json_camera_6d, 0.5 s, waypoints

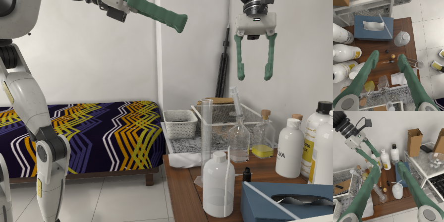R 27 -195 515, 93 37 6, -4 26 -96, 45. L 233 -98 617, -6 99 -13, -97 -3 22, 50. Camera 412, -2 -97 -26
{"right": {"position": [0.027, -0.195, 0.515], "rotation": [0.371, -0.892, -0.258, -0.038, 0.264, -0.964], "gripper": 0.045}, "left": {"position": [0.233, -0.098, 0.617], "rotation": [-0.217, -0.143, -0.966, -0.974, -0.031, 0.224], "gripper": 0.050}}

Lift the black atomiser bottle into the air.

{"right": {"position": [0.029, -0.068, 0.550], "rotation": [0.371, -0.892, -0.259, -0.038, 0.264, -0.964], "gripper": 0.045}, "left": {"position": [0.235, 0.028, 0.652], "rotation": [-0.217, -0.141, -0.966, -0.974, -0.033, 0.224], "gripper": 0.050}}
